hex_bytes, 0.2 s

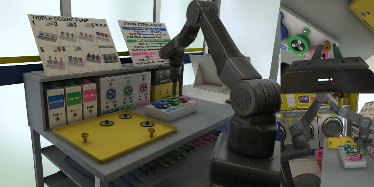R 204 321 1360, 0 100 0, 13 0 99, 36. Base. Camera 418, 0 24 97, 100 -1 0

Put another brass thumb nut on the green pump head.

8027FC7C78008008009DD800800800
